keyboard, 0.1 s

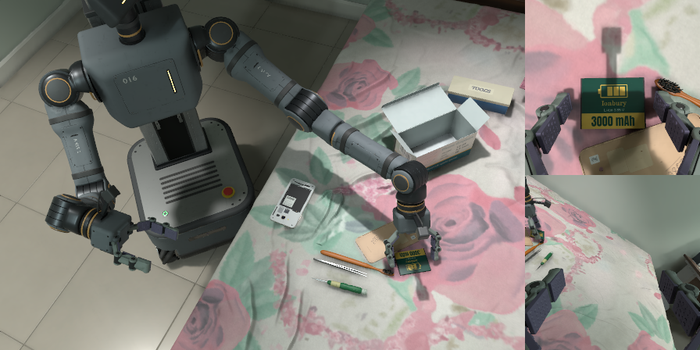R -290 883 450, 92 13 -36, -25 -50 -83, 106. L 250 1189 546, 6 85 -52, -99 -1 -13, 95. Camera 1204, -9 82 57, 99 11 0

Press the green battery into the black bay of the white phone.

L> r1 x25
